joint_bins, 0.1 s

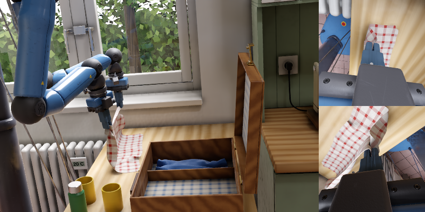R joints -36 -29 134 -3 -97 101, 249 -105 175, 14 4 -99, -90 -41 -14, 3. L joints -5 -4 111 0 -107 63, 408 188 153, 0 0 -100, 85 -53 0, 2. Torso joints 841. Base. Camera -165 -1516 659, 39 87 -28, 90 -43 -10

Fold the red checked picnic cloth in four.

128 129 128 127 127 135 12 128 128 128 128 128 128 0 128 128 128 128
